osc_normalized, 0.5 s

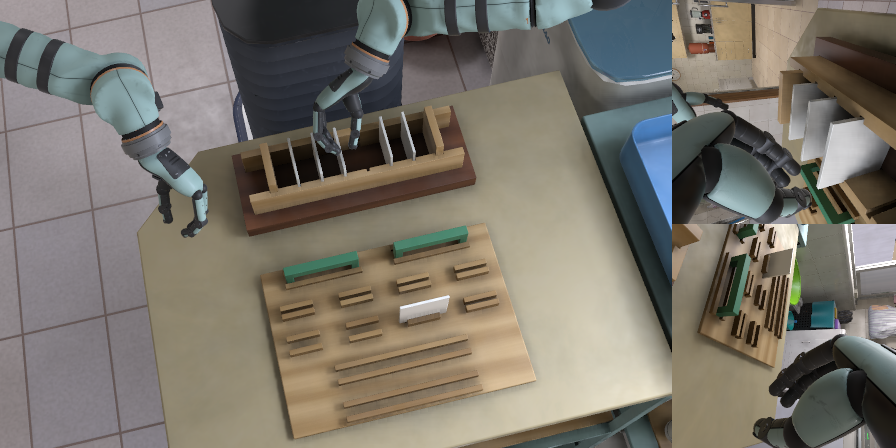R 464 -265 167, 41 -34 -85, 64 77 1, 21, tips 13 22 105, 18 56 105, 3 56 105. L 381 -13 128, 67 0 -74, -1 100 -1, 12, tips 13 -27 105, 18 -52 106, 4 -52 106. Base. Camera 974 -102 1232, -39 4 -92, 22 97 -5

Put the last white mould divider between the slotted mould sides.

[0.000, 0.000, 0.000, 0.000, 0.000, 0.000, 0.48, 0.000, 0.000, 0.000, 0.000, 0.000, 0.000, 0.000, 0.000, 0.000, 0.297, 0.078, 0.011, -0.035, 0.036, 0.543, 0.69, 0.000, 0.000, 0.000, 0.000, 0.000, 0.000, 0.000, 0.000, 0.000, 0.000, 0.000, 0.000]
